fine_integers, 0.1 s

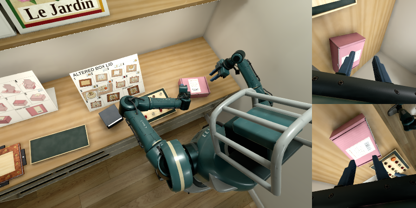R 493 -266 213, 4 35 -94, -92 37 9, 40. L 465 -43 189, 70 -35 -62, 64 -9 77, 42. Base. Camera 61 338 1063, 36 -19 -91, -28 -96 9
49311,-26640,21326,-15939,24001,3938,3969,46519,-4278,18875,18133,13913,4770,4182,0,0,0

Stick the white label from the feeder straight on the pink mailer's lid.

done
